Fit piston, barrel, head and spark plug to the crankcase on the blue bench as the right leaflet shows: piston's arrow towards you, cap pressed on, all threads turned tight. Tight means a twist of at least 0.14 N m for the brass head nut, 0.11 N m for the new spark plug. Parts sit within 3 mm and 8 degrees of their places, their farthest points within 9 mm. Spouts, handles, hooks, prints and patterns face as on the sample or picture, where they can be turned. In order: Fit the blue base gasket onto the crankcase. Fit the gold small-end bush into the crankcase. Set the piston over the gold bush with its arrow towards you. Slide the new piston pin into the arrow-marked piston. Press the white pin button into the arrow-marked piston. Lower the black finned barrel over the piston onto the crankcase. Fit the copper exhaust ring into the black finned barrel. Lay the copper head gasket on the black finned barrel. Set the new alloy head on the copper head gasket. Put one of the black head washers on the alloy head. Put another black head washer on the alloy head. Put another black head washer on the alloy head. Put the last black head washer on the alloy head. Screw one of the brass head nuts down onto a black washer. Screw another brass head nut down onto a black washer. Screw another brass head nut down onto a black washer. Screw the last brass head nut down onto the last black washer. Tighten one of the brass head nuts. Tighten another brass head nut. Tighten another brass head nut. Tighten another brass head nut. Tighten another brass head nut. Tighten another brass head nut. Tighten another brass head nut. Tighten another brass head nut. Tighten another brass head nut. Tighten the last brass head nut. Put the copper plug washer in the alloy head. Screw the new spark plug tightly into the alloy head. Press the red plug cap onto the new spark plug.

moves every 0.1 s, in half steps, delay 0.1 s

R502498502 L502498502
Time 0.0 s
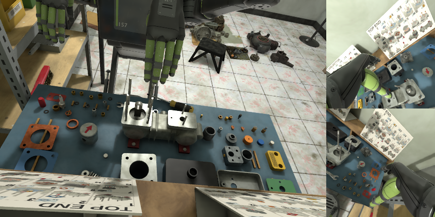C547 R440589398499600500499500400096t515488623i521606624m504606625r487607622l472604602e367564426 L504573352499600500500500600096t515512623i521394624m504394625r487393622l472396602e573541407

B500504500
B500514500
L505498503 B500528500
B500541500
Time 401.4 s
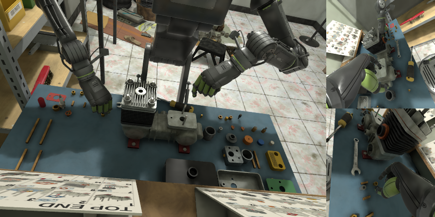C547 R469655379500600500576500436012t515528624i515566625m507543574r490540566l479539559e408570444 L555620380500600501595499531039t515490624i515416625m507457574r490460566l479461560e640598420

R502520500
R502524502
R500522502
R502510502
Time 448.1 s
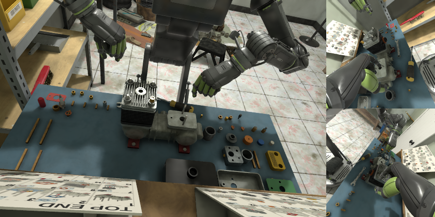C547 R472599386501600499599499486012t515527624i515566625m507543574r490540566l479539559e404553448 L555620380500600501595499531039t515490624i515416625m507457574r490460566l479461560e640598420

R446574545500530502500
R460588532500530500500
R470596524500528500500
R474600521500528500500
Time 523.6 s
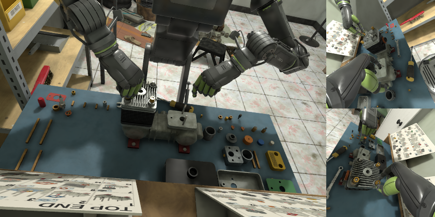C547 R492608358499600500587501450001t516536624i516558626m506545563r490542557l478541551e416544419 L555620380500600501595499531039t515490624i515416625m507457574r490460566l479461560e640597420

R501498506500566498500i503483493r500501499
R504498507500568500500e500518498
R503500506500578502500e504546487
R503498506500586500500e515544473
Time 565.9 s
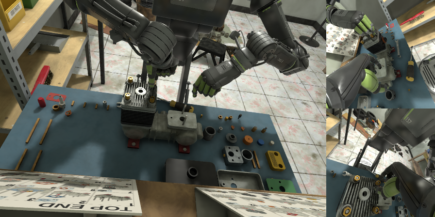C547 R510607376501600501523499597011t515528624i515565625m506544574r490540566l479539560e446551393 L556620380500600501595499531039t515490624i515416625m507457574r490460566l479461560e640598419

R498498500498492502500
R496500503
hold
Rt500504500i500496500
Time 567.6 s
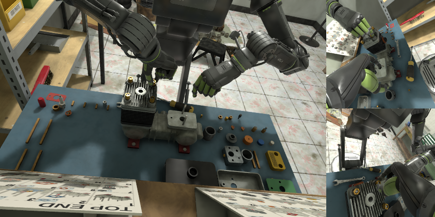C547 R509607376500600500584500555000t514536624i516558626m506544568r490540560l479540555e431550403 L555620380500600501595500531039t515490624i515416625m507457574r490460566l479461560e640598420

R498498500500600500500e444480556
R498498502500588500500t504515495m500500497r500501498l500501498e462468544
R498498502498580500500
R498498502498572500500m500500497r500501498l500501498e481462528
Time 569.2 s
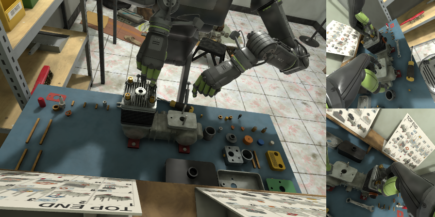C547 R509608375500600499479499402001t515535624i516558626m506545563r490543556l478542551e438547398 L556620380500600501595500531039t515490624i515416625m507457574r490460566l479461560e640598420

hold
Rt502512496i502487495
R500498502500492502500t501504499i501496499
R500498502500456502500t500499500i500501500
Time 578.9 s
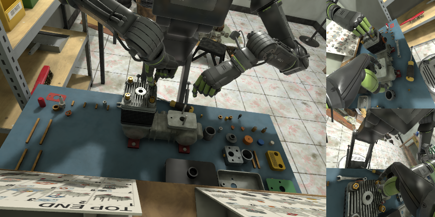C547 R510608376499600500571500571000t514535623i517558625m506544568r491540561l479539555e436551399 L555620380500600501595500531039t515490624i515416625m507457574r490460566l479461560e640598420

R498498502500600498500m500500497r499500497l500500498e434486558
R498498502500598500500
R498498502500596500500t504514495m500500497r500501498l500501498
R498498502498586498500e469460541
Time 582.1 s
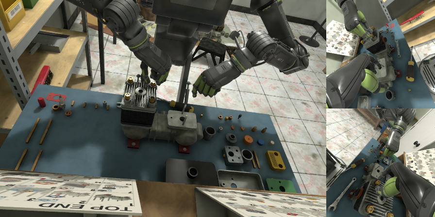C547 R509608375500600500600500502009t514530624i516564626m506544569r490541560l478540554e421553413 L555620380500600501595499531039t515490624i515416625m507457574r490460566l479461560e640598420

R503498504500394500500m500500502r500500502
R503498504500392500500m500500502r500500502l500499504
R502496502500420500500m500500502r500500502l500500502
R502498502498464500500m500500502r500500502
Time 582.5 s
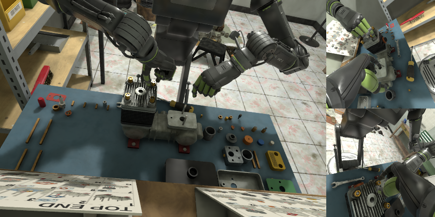C547 R510608375501600501567499574010t515529625i516565626m506544571r490540564l478539559e436561399 L556620380500600501595499531039t515490624i515416625m507457574r490460566l479461560e640598420

Rm500500502r500500502
Rm500500502r500500502
R498498502
hold
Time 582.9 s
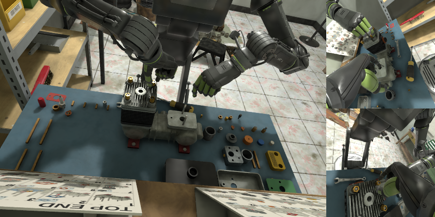C547 R510608376501600500564500577010t515529625i516565626m507544573r490540566l478539560e437561399 L555620381500600501595499531039t515490624i515416625m507457574r490460566l479461560e640598420

Rt500506500i500494500
hold
Rt500506500i500494500
Ri501494500
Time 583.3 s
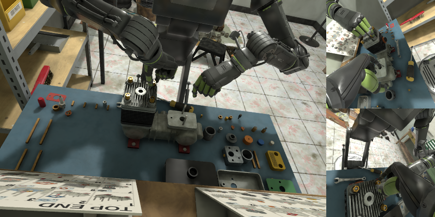C547 R510608376500600500564500577003t515534625i516560626m507544574r490540566l478539560e437561399 L556620380500600501595499531039t515490624i515416625m507457574r490460566l479461560e640598420

Rt501503499i501497499
Rt501510497i501491497m500500499r500500499l501500499
Rt502516494i502485494m500500497r500500497l501500497
Rt502519493i503483493
R498498502500506500500i503483493m500500497r500500497l501500497
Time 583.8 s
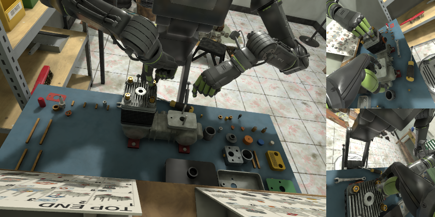C547 R510608375500600500564500577001t515535624i516558626m507544572r490540564l479539558e437561399 L556620380500600501595499531039t515490624i515416625m507457574r490460566l479461560e640598420

R498498502500534500500i503482493m500500497r500500497e475490517
R498498502500560500500m500500497r500500497l500500498
R498496502500572500500m500500497r500500497l500500498
R498498500500568500500
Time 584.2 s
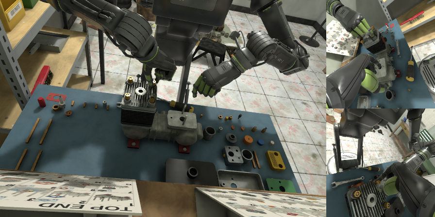C547 R509608376500600500584500554000t512536624i516558626m507544568r490540560l479540555e429559405 L556620381500600501595499531039t515490624i515416625m507457574r490460566l479461560e640598419

R500498500500540500500t507518494m500500497r500501497l500501498
hold
R500498500500502500500t509518494m500500497l500501498
hold
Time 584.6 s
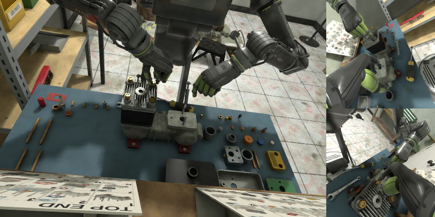C547 R510608376500600500595500531000t511536624i516558626m507544565r490541558l479540553e426559407 L556620380500600501595499531039t515490624i515416625m507457574r490460566l479461560e640598419

Rt506513496i502487496r500501499
Rt500503499i501497499m500500501r500501500l500500501
Rt497498500i500502500r500500501
Rt498496500i500503500
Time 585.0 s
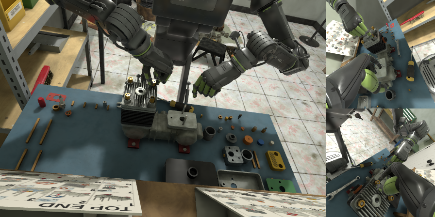C547 R510608375500600500595500531001t512536624i516559626m507544564r490541557l478541552e426559408 L556620380500600501595500531039t515490624i515416625m507457574r490460566l479461560e640598419

R499498504t499494500i499505500m500500501
Rt502494500i499505499m500498503r500500503l501498502
R500498502493496497500t503497500m500498504r500500504l501498503
R499500506474478491500t503499500i500501500m500498504r500499503l501498503
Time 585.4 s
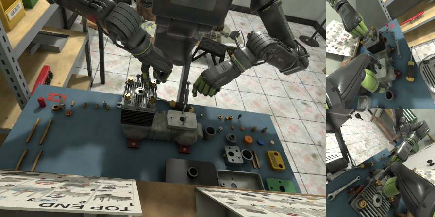C547 R509608376500600500595500531009t511530624i515563626m507544566r491541559l479540553e426559408 L555620381500600501595499531039t515490624i515416625m507457574r490460566l479461560e640598419

R496502511454462483500m500499503r499500502l500500502
R494502513446456474500t501500500r499500502l500500502e463516548
R492502512447456468500t501500500m499500502r500500502e462518554
R489504508450456463500r500500502l500500502
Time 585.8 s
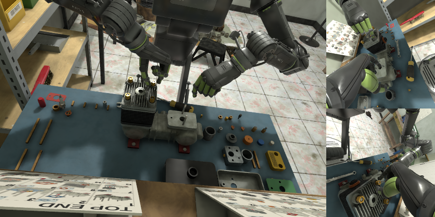C547 R509608376521593470583500556009t514529624i515565626m507542570r490540563l479539557e418563418 L555620380500600501595500531039t515490624i515416625m507457574r490460566l479461560e640598419

R491504506457458466500m500501502r500500502
R496502503473476479500r500500502
R500500500l500500501
Rm500501502r500500501
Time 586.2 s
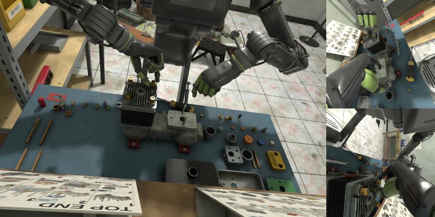C547 R509608376547577456568500573010t515529624i515565626m507542572r490540565l478539559e414567425 L555620381500600501595499531039t515490624i515416625m507457574r490460566l479461560e640598419

hold
R500498502500498500500t500505500i500494500
hold
Ri501494500
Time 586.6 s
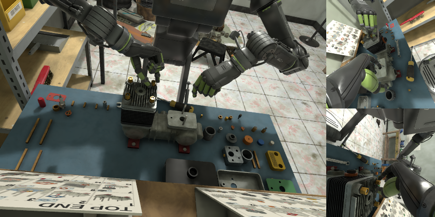C547 R509608376548576456567500574006t515531624i515562626m507543574r490540566l478539559e414567425 L555620380500600501595499531039t515490624i515416625m507457574r490460566l479461560e640598419

R502498502t500504500i500498499
Rt500504500i500499499
Rt501500500i500497499
Rt503524490i505473489m500500498r500500498l501501499
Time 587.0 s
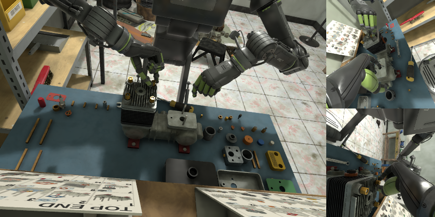C547 R509608376548576457567500574002t515535624i516559626m507543574r490540566l478539559e415567425 L555620380500600501595499531039t515490624i515416625m507457574r490460566l479461560e640598419

Rt506544473i510455470m500500497r500500497l501501497
Rt510553458i514448454m500500497r500500497
Rt510552459m500500497r500500497l501500497
R501496506500504500500t509550460i514447454m500500497r500500497
R506496509500516502500t509547463i515445453m500500497r500500497l500500498
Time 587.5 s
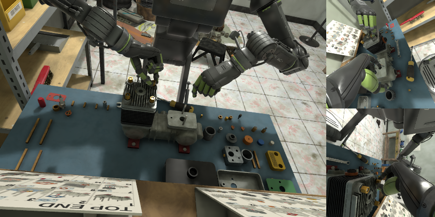C547 R508609375548576456568500574000t516541622i516562625m507543570r490540562l479540556e414567425 L555620380500600501595499531039t515490624i515416625m507457574r490460566l479461560e640598419

R509496513500530502500t509545465i515443453m500500497r500500497l500500498
R509496513500536500500
R509496513500536500500m500500497r500501497l500501498
R510496510500536500500
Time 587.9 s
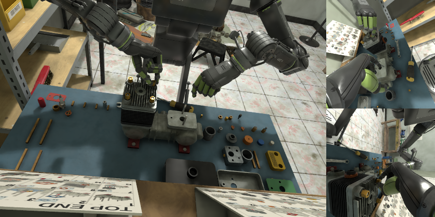C547 R508609376538577448580501560000t515541622i515562625m507544567r490540559l479540554e412566428 L555620380500600501595499531039t515490624i515416625m507457574r490460566l479461560e640598419

R510496510500538500500m500500497l500501498
R510496510500538500500
R512496508500534498500m500501498r499501499l500501499
R510496508500520498500
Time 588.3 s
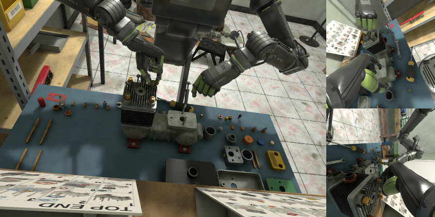C547 R508609376522577440594501535000t515541622i515562624m507544564r490541557l478541551e411564430 L555620380500600501595499531039t515490624i515416625m507457574r490460566l479461560e640598419

hold
Rr500502499
hold
R509496506500504500500
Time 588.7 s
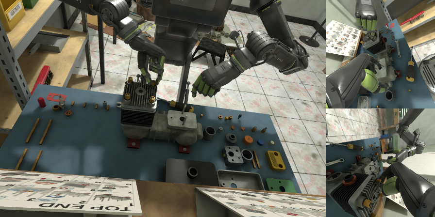C547 R508609376517577438596500527000t514541622i516562624m507545563r490543556l478542551e411565431 L555620380500600501595499531039t515490624i515416625m507457574r490460566l479461560e640598419

R510496508500522502500
R512496508500538502500
R513496506500544500500
R513496506498542498500
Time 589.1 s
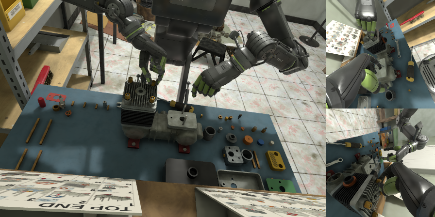C547 R508609376507577436599501512000t514541622i516561624m507545563r490543555l478542551e412567429 L555620380500600501595499531039t515490624i515416625m507457574r490460566l479461560e640598419

R511494504498526498500
R509494504500510500500
hold
hold
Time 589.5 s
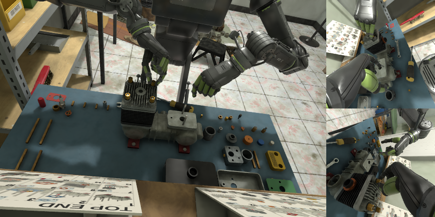C547 R508609376494577436600501492000t514541622i516561624m507545562r490543555l478542551e415571426 L555620380500600501595499531039t515490624i515416625m507457574r490460566l479461560e640598419

Rt507536479i510455473
Rt501512496i502485496
Rt500499500i500502500
Rt500499499i500506500
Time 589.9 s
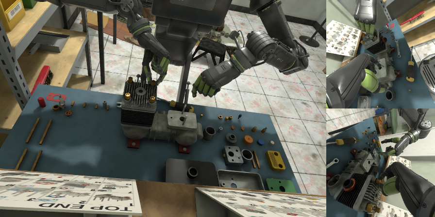C547 R509609376494577436600500492000t514537624i516559625m507545562r490543555l478542551e415572426 L555620380500600501595499531039t515490624i515416625m507457574r490460566l479461560e640598419

hold
R502498502500496500500i500502500
R498500502500478500500t500502499i500497500e488468511
R494502501500458502500t500503499i500496500
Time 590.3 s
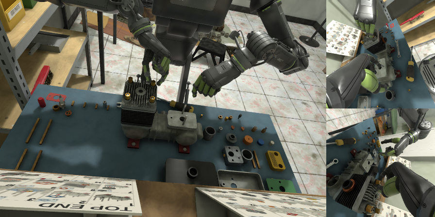C547 R509609376495577436600501493005t514535623i516565624m507545562r490543555l478542551e415571426 L555620380500600501595499531039t515490624i515416625m507457574r490460566l479461560e640598419

R490500500500450500500
R491498498500450500500t501500499m500500501r500499501l500500501
R495498497500452500500t501495500m500499503r500499503l500499502
R498498498500452500500i499500500m500499503r500499503
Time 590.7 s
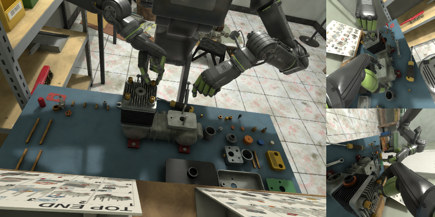C547 R508609376519577439595501531002t514536622i516561625m507544563r490543556l478542551e411561430 L555620381500600501595499531039t515490624i515416625m507457574r490460566l479461560e640598419

R498498498500442500500t500496501i499500500e509524486
R498496498502430500500m500500502r500499501l500500501
R498496500502424498500i500499500
R500496498500422498500i500501500m500500502r500499502l501499502
